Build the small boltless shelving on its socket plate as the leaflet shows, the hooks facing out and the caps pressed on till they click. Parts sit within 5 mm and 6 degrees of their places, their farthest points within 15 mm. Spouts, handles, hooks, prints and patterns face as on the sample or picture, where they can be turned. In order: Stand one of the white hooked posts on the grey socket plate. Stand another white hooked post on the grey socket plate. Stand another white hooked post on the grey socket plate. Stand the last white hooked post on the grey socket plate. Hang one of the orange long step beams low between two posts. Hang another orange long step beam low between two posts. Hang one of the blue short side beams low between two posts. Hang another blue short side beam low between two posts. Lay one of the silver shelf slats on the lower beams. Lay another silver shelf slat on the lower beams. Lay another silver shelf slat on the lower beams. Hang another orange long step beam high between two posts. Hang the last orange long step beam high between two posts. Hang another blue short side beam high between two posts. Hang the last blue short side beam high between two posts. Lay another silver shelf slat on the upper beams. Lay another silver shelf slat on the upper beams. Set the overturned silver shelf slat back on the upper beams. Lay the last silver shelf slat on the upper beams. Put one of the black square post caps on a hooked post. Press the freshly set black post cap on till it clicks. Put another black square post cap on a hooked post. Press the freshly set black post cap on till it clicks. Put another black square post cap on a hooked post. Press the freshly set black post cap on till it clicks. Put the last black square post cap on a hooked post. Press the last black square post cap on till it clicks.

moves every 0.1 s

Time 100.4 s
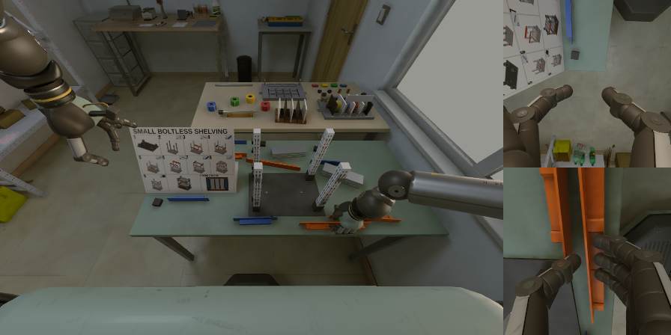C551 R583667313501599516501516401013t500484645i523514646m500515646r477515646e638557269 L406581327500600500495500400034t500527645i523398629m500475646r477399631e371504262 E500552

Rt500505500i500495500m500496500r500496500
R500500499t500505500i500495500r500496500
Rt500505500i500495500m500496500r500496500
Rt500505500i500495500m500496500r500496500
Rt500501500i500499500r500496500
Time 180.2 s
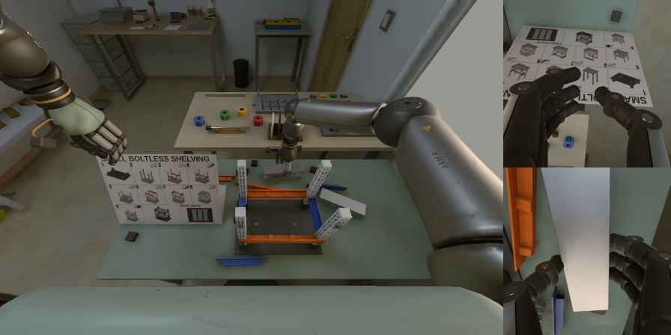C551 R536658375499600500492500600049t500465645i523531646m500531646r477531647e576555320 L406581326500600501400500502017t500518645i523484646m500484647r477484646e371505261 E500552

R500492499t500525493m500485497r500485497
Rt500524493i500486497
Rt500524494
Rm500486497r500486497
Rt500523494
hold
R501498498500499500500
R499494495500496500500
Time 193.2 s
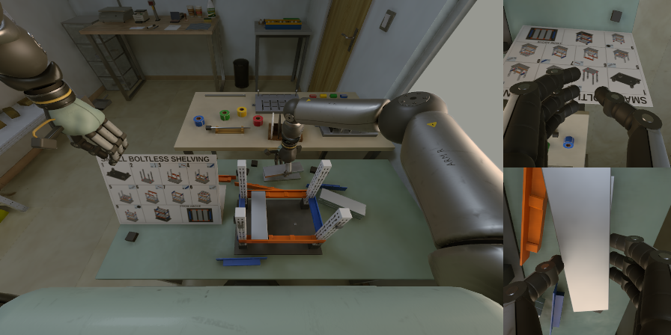C551 R535655372500600500480500598049t500465644i523532646m500532647r477532647e578551320 L406581326500600501400500502017t500518645i523484646m500484647r477484646e371505261 E500552

R496460475499477501500
R495459472499474501500
R493465469499474500500
R492473466499475500500e509476493
R490484463499476500500e507482494
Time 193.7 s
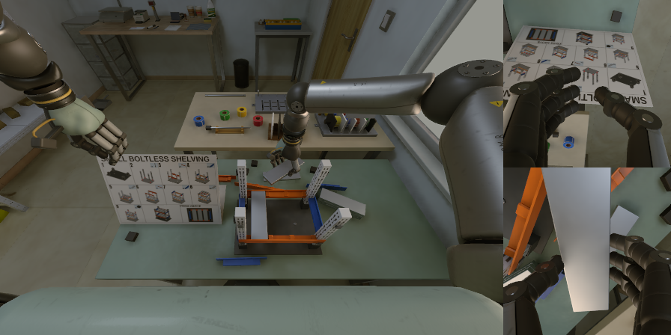C551 R531636357499600500438500579049t500465644i523532646m500532647r477532647e587536316 L406581326500600501400500502017t500518645i523484646m500484647r477484646e371505262 E500552

R489490459500476501500e506488495
R490496458499476501500t500524494
R492498456499475500500
R493501454499474500500
R494502453499473500500
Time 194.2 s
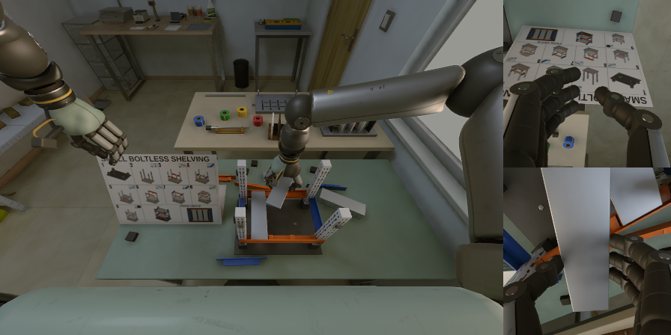C551 R526634334499600499409500541049t500465645i523531646m500531647r477531647e590532314 L406581327500600501400500502017t500518645i523484646m500484647r477484646e371505262 E500552

R495503455499473501500i500486497r500486497e499496499
R495503458499476501500t500524494m500486497
R496503468500482500500
R497505478500488500500t500523494
R499508489499494500500
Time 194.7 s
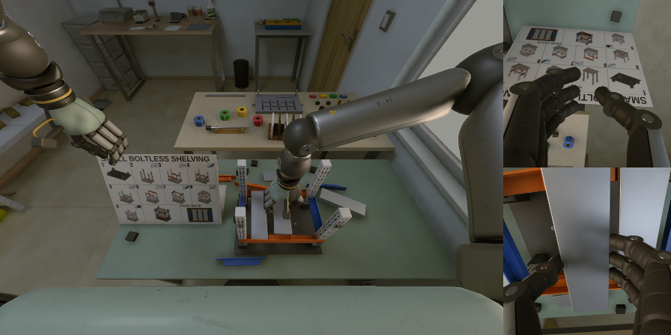C551 R523637315499600499400499503049t500464645i523531646m500531647r477531647e589531314 L406581327500600501400500502017t500518645i523484646m500484647r477484646e371505262 E500552

R501509496499498500500
R501506499
R501502499
hold
hold
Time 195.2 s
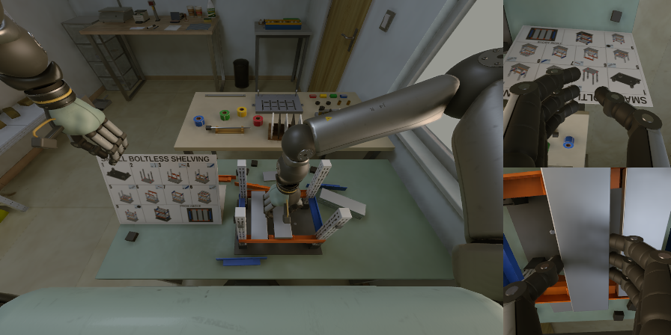C551 R523640314500600498400500501049t500464645i523531646m500531647r477531647e588533315 L406581327500600501400500502017t500518645i523484646m500484647r477484646e371505262 E500552

hold
hold
R500501499500500501500
R499503498500500502500
R500504499498500501500
R501504500496500501500
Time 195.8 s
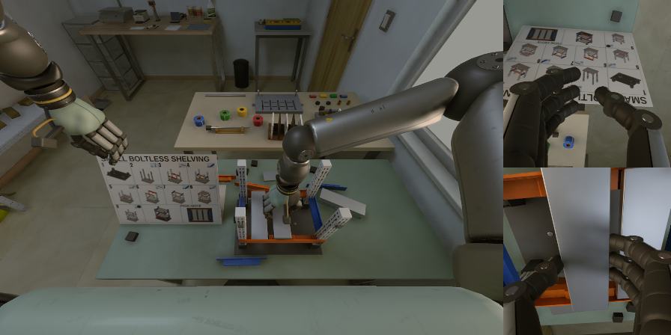C551 R522641314498600497400498501049t500464645i523531646m500531647r477531647e589534315 L406581327500600501400500502017t500518645i523484646m500484647r477484646e371505262 E500552

R501504502
R501503504
R501503502502500500500
R500505499504500500500
R500506498504500500500
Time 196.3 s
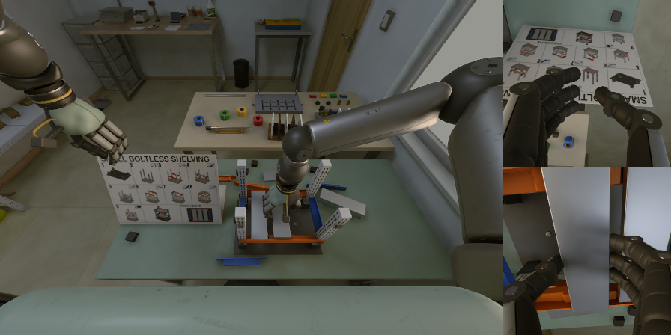C551 R522643315498600497400498501049t500464645i523531646m500531647r477531647e589536315 L406581327500600501400500502017t500518645i523484646m500484647r477484646e371505262 E500552

R501507497503500500500
R501507497
R501506498
R501503499
hold
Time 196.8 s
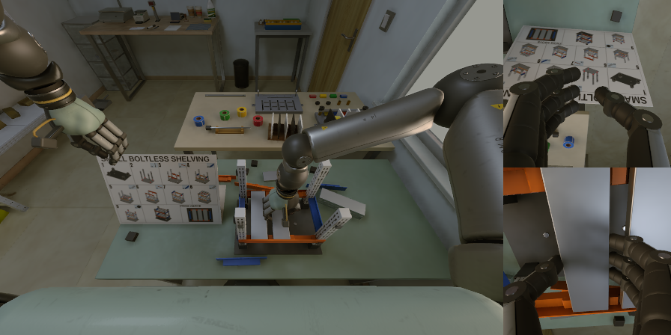C551 R522647315497600500400497501049t500464645i523531646m500531647r477531647e589539316 L406581327500600501400500502017t500518645i523484646m500484647r477484646e371505262 E500552

hold
R501501499t500517497i500490498m500490498r500490498
R501500499500500500500t500506499i500497499m500497499r500497499
Rt500499500i500501500m500501500r500501500
R502500499
Ri500501500m500501500r500501500
Rt500499500i500501500m500501500r500501500
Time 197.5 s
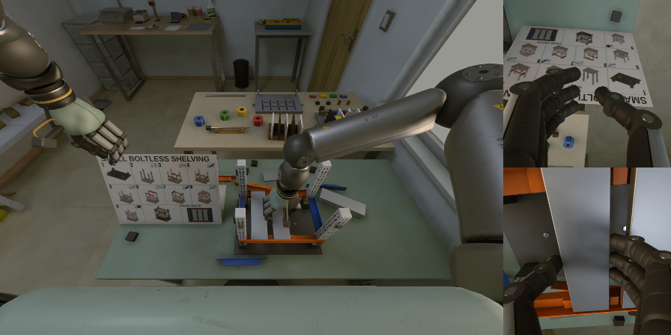C551 R523646314497600500400497501052t500463645i523533646m500533647r477533647e589539316 L406581327500600501400500502017t500518645i523484646m500484647r477484646e371505262 E500552

Rt500497500i500503500m500503500r500503500
Rt500496500i500504500m500504500r500504500
R501499499t500498500i500503500m500503500r500503500
R500494499t500496500i500507500m500507500r500507500
R499487500t500494500i500512500m500512500r500512500e498489499
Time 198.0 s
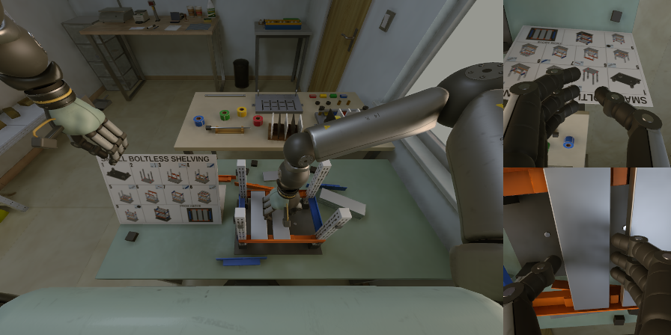C551 R523645314497600500400497501060t500459645i523537646m500537647r477538647e589538315 L406581327500600501400500502017t500518645i523484646m500484647r477484646e371505262 E500552

R499481500t500491500i500513500m500513500r500513500e499483497
R500479500500501500500t500489500i500511500m500511500r500511500e502485496
R502484507500505500500t500491500i500507500m500507500r500507500
R504490517500511499500
R505494529500518499500
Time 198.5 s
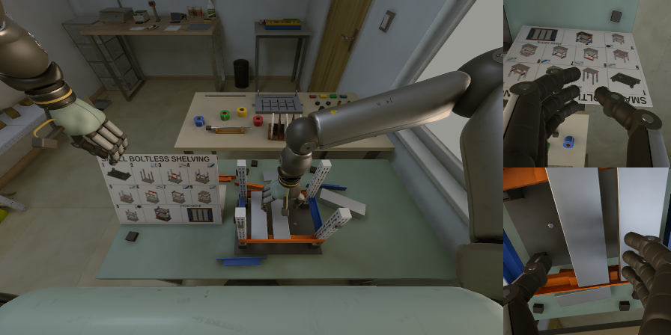C551 R523637320498600500401498513085t500448645i523550647m500550647r477550647e590532314 L406581327500600501400500502017t500518645i523484646m500484647r477484646e371505262 E500552

R506494538500523499500t500499500
R506496541500526499500
R506497543500528499500e494502503
R507500543501529499500e492504504
R507503543501530500500e491508505
